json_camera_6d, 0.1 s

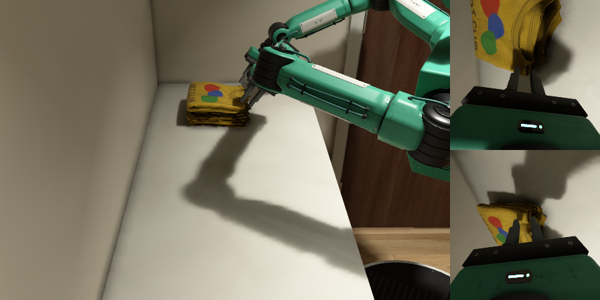R 77 -246 1796, -54 75 38, 84 45 31, 24. L 76 -167 1670, -55 65 52, 84 45 32, 24. Base. Camera 862, -1 -84 -54
{"right": {"position": [0.077, -0.246, 1.796], "rotation": [-0.062, -0.491, 0.869, 0.837, 0.449, 0.313], "gripper": 0.024}, "left": {"position": [0.076, -0.167, 1.670], "rotation": [0.028, -0.611, 0.791, 0.836, 0.448, 0.316], "gripper": 0.024}, "base": [0.000, 0.000, 0.000]}

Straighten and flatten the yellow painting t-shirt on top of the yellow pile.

{"right": {"position": [0.081, -0.255, 1.789], "rotation": [-0.055, -0.486, 0.872, 0.880, 0.389, 0.272], "gripper": 0.024}, "left": {"position": [0.081, -0.177, 1.664], "rotation": [0.021, -0.612, 0.790, 0.881, 0.385, 0.275], "gripper": 0.024}, "base": [0.000, 0.000, 0.000]}
